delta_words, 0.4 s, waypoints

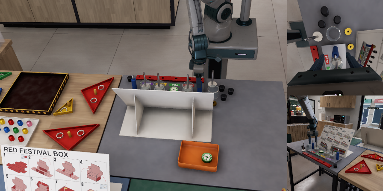R 159 1100 1215, 1 100 0, -18 0 -98, 72. Base. Camera 1202, -7 69 72, 99 10 0

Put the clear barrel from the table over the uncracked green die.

R right 63 down 23 near 10 tipaway 0 B500500500
